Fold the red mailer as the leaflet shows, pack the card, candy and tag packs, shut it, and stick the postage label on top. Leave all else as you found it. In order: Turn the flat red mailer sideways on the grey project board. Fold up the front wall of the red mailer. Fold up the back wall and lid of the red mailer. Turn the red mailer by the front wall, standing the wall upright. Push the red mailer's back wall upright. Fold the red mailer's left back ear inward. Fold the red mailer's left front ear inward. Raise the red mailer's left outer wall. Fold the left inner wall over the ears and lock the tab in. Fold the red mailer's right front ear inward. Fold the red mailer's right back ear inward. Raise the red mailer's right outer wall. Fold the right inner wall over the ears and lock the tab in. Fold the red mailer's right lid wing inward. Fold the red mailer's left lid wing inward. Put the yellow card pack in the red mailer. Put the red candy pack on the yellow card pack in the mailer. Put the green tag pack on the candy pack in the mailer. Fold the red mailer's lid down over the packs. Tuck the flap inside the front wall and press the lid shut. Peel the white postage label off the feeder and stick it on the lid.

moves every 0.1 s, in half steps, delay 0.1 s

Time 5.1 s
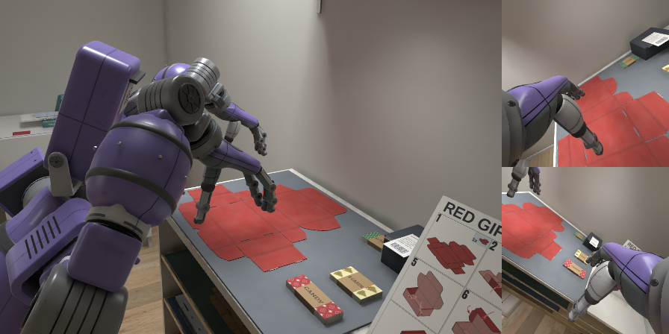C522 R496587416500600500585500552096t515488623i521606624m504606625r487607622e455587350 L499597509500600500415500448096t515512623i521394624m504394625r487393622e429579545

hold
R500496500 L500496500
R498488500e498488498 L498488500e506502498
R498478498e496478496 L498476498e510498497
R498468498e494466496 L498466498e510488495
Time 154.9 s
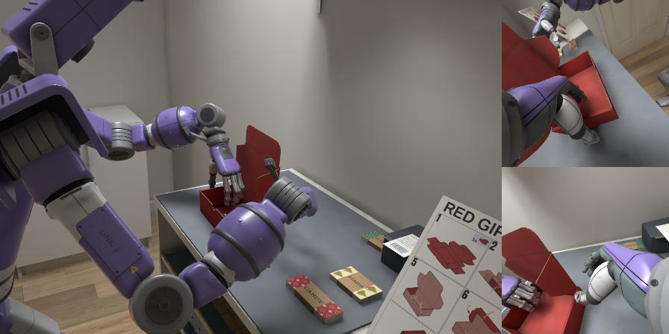C522 R524619484460559570588504547042t515518624i521575625m504575625r487576622e468619395 L482633532491600504441492581075t515498625i521409626m504405625r488408622e407607558

R486500485491472481500 L461434524486480502500
R480500498490472480500 L473456545482476504500m500501500
R478498499489470477500 L481472558479470505500
R476500500489470477500 L486482564477468505500
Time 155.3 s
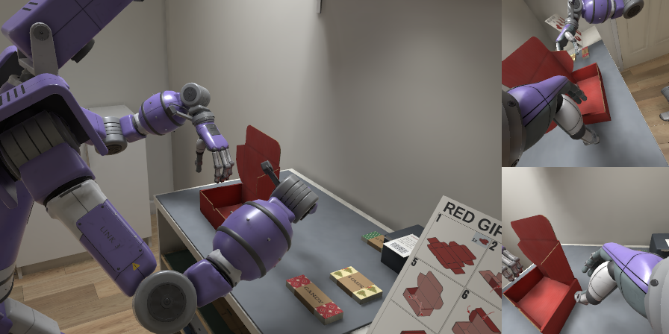C522 R520620481457571556575495565042t515518624i521575625m504575625r487576622e471615392 L474620540491599489427501568074t515498625i521409626m504408625r488408622e397604565

R476498500491472479500 L486484564477470505500
R475500497491470479500 L488484565478470506500
R475500497491470479500 L490484562478470506500
R476498500491470479500 L495486558479470505500
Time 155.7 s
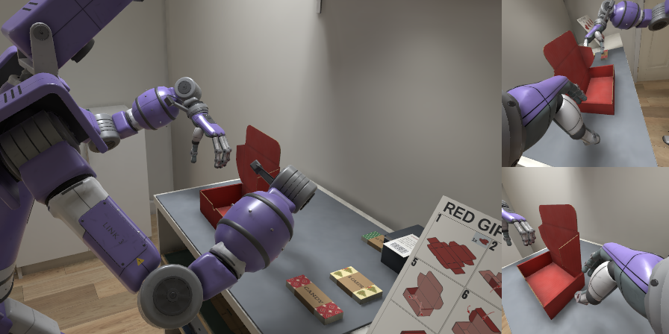C522 R516620480458580543561490579042t515518624i521575625m504575625r487576622e472614392 L472617551491596473415507552074t515498625i521409626m504408625r488408622e393603567

R474500499489470477500 L500488554479468505500
R475500497489472477500 L510490544478470506500
R475498497489472477500 L518492540477468505500
R474500499491470479500 L527496531478468504500
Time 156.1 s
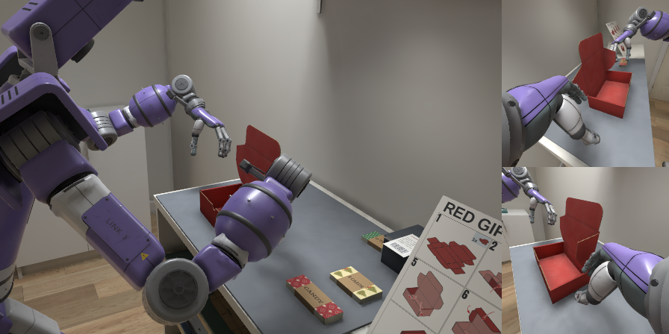C522 R511620479465589528540487591042t515518624i521575625m504575625r487576622e475611392 L473614561495590456405510530074t515498625i521409626m504408625r488408622e390602569

R474500499491470479500 L531498525479468505500
R474500499490472480500 L538500520479470505500
R474500499491472479500 L546502515479470505500
R474500499491470479500 L553504511479470505500
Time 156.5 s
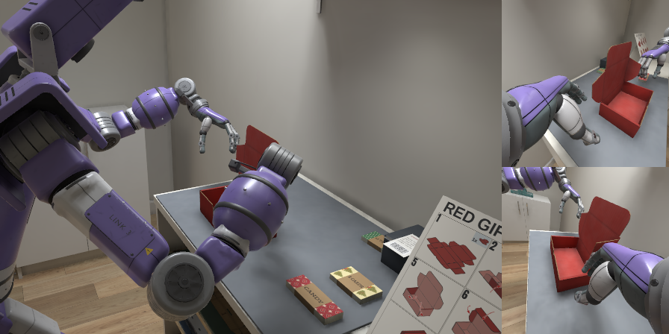C522 R505620478477596514516490598042t515518624i521575625m504575625r487576622e477608393 L482613566505580440400509503074t515498625i521409626m504408625r488408622e393603567

R474502499489470477500 L556504508478468506500
R477500501489470477500 L554506507479468505500
R477502505491470479500 L554504507479470505500
R475504514491472479500 L554504507479470505500
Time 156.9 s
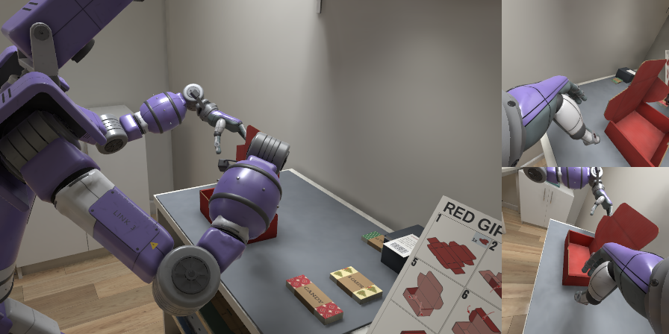C522 R501621477490599503495496600042t515518624i521575625m504575625r487576622e479607394 L493614568515571431402504482074t515498625i521409626m504408625r488408622e398603565

R475506524491472479500 L554504507478468504500
R479508546491470479500 L554506507478468504500
R484512563490472480500 L553504509479470505500
R493508544494484488500 L534504505488482503500
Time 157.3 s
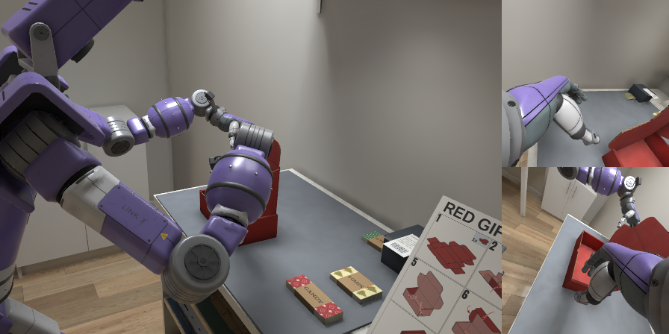C522 R497622484506600496473506596042t515518624i521575625m504575625r487576622e482606400 L505614569529560425408496461074t515498625i521409626m504408625r488408622e404604562

R497502518
hold
R498500499500500500500 L498498499
R500506500 L500502497
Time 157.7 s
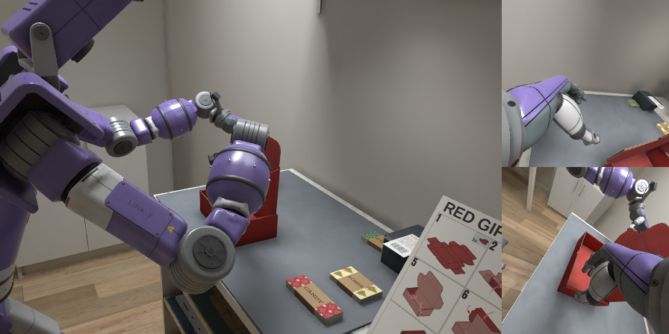C522 R496623488510599494469509595042t515518624i521575625m504575625r487576622e483606407 L508614569533557425411493456074t515498625i521409626m504408625r488408622e407604561

R506536502499500504500 L504512481502500497500
R509568501499502509500 L508522461504500495500
R509586501497502510500 L513528451502500494500
R505582504497500508500 L511526454502500494500
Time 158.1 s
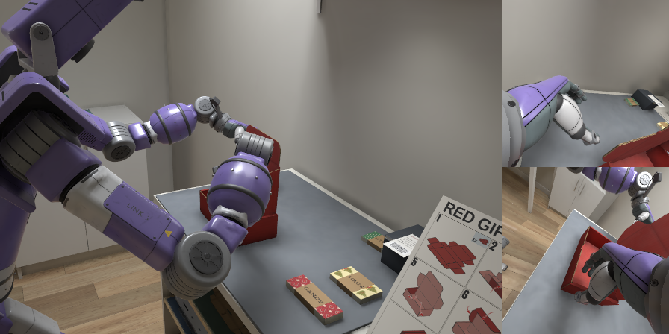C522 R497635488504600493469508595042t515518624i521575625m504575625r487576622e481610406 L510618563534558426411496455074t515498625i521409626m504408625r488408622e405608558

R500558510497500508500 L507518470
R497528515497500508500
R496514512498500506500
R498512506499500504500 L500500500
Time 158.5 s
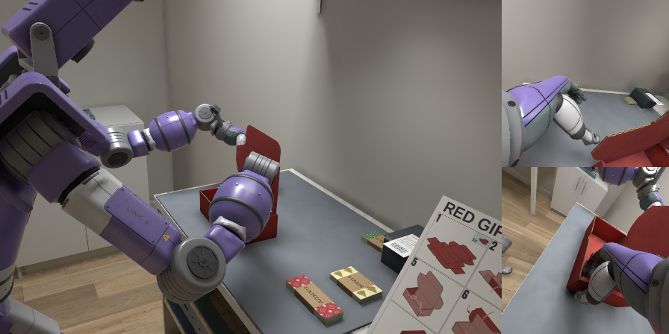C522 R497643491499600491469509595042t515518624i521575625m504575625r487576622e479612409 L511620559535558426410498456074t515498625i521409626m504408625r488408622e404611556

R500512500
R501512498t500501500
R501512498i499501501m499502501
Rt500502500m499503502
Ri499502501
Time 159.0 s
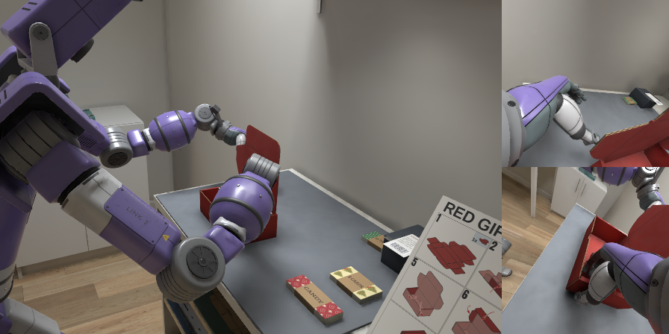C522 R497644491498600492469507595042t515517624i521574625m504573624r487576622e479612409 L510620559535558426410498456074t515498625i521409626m504408625r488408622e404611556

Ri500503501m500504502
Rt501503500
Rm500505502
Rt501503500i500504501 L503502502
Ri499504500
Rt500504500m500506502
hold
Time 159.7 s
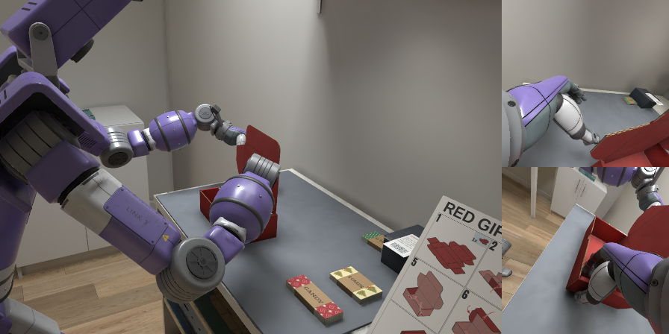C522 R497643491498600492468507595042t515517625i521574625m504574625r487576622e479612409 L511620559535558426410498456074t515498625i521409626m504408625r488408622e405611556

Ri500504500
Rt501503499m499506502
R500516500m499507502 L491500499501506498500t500497500i500503500m500506500r500505500
R500518500 L474498491504518495500t500491500i500509500m500511500r500511500
R501520498t500504499 L462498480503528492500t500490500i500510500m500512500r500512500
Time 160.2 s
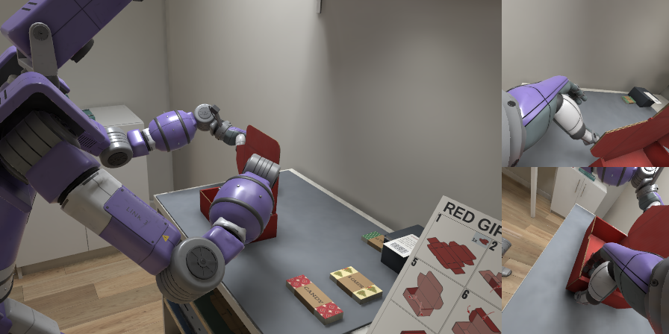C522 R497644491498600492468507595042t515518624i521576625m504574625r487576622e479612409 L509620558533558426409499459070t515496625i521411626m504412625r488411622e404611556

L461498472502530494500t500491500i500510500m500512500r500512500
Rm499508503 L467500464502530497500t500491500i500511500m500512500r500512500
Ri501503501m499509503 L474500457501530498500t500491500i500512500m500512500r500512500
L482502453499522502500t500490500i500514500m500512500r500512500
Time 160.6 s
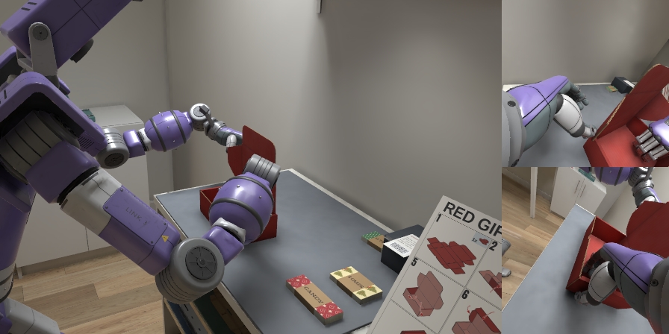C522 R497644491498600493468506595042t515518624i521575625m504574624r487576622e479613409 L500620552519559421402504479040t515481625i521425626m504428626r488428622e402612557

Rt500505500m499510503 L492502453499512504500t501490500i500514500m500512500r500512500
Rt500505500i500503501 L500502458498504506500t501488500i500508500m500506500r500506500
L506502467495500506500t501494499i500504499m500501499r500504500
Rt500505500i500503501 L509502474496494505500t502489496i500509497m500505498
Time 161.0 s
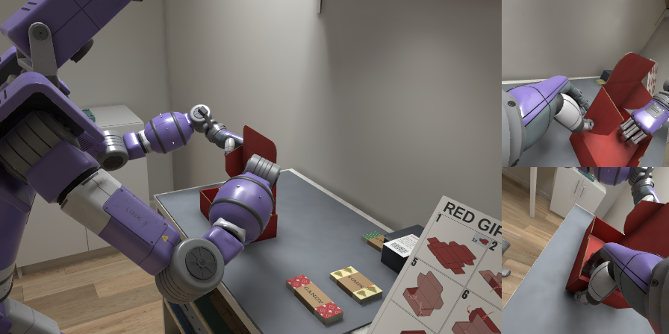C522 R497644491498600493469506595043t515518624i521575625m504576625r487576622e479613409 L498620542511558420401501487015t514470625i521439626m504440626r488440622e401613556

L510502480498488503500t502494498i500508498m500504499r500508500e486508499
R500520497m500507503 L507502483499486502500
L506502485500486500500t502497499i499506498m500501500
Ri500504501 L506502485500486500500t502495499m500501500
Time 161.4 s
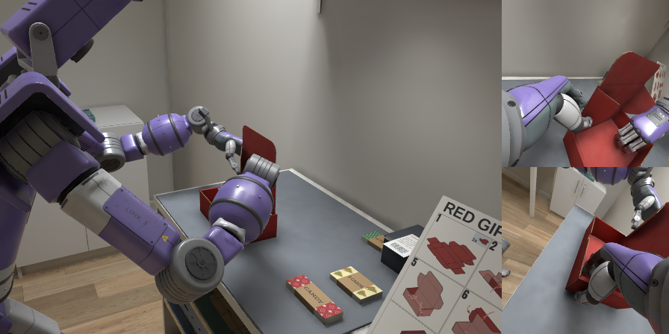C522 R497643491499600493469506595043t515517625i521575625m504577625r487576622e479613408 L500620539517558420402499479007t514466623i521443625m504443624r487447622e400614556

Rt500506500 L506502485500488500500t502494498i500506498m500502499r500503499
Rt500506499m500506503 L505502486500488500500t502494499
L505502489500490500500t502494498i500507498m500502499r501504498
Rt499506499i499505500m500505503 L507502490497490500500t501494499m500502500r501504498
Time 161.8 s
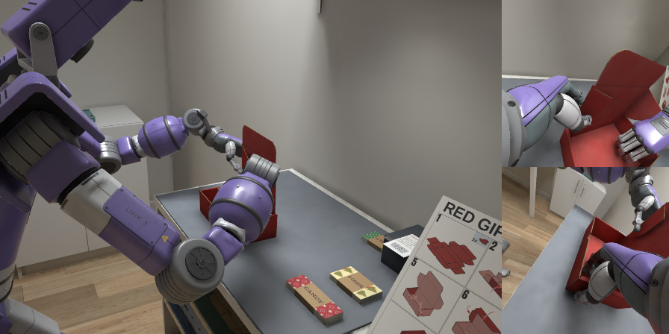C522 R497643491499600493469506595043t515518625i521575626m504577625r487576622e479613408 L501620537524558422405499469002t515463622i521445624m504445624r487448622e397617554

Rt499507499 L508502489497490500500t501492498i499507498m500503500
L507502487500490500500t502491498i499507498
L509504487500490500500t502489496i500508497m500504499
L509504487499488502500t502491498i500507498m500503499r501503499
